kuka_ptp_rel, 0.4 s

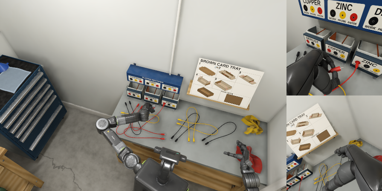R joints 109 88 -58 122 -77 56 -93, 428 -262 373, 31 85 -42, 94 -34 0, 96, tips 15 -12 123, 21 106 124, 4 106 125, -13 107 122, -28 104 102. L joints 118 78 -110 121 -136 67 -52, 542 373 118, 55 -32 -77, -50 -86 0, 1, tips 18 -35 106, 19 -57 108, 6 -45 63, -10 -43 56, -22 -42 51. Torso joints 195. Base. Camera -286 -103 1602, 49 34 -81, 56 -83 -1

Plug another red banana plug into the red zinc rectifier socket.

R: PTP_REL {A1 0.18, A2 0.15, A3 0.15, A4 0.30, A5 0.06, A6 0.14, A7 0.23}
L: PTP_REL {A1 0.06, A2 0.37, A3 0.01, A4 0.32, A5 -0.06, A6 0.01, A7 -0.05}
L: GRIP(0.0)
SET_base({forward 11.6, left 2.8, turn_left 0.02})
